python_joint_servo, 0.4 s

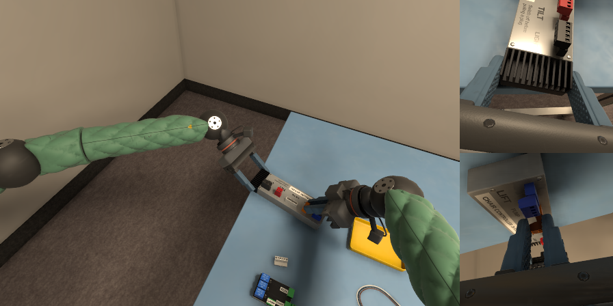R joints -35 107 17 90 144 -58 100, 729 -637 59, 23 57 -79, -93 38 0, 14. L joints 77 -12 -81 48 -59 60 -66, 807 -485 19, -31 -76 -58, -93 37 0, 70. Torso joints 516. Camera 344 -508 637, 65 16 -74, 26 -97 2
right.servo_j([-0.603, 1.861, 0.296, 1.576, 2.511, -1.021, 1.743])
right.gripper.move(0.014)
left.servo_j([1.349, -0.214, -1.415, 0.845, -1.023, 1.045, -1.156])
left.gripper.move(0.070)
torso.move(0.516)

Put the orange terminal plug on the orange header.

right.servo_j([-0.619, 1.865, 0.300, 1.574, 2.515, -1.013, 1.737])
right.gripper.move(0.000)
left.servo_j([1.347, -0.215, -1.412, 0.840, -1.020, 1.048, -1.159])
left.gripper.move(0.060)
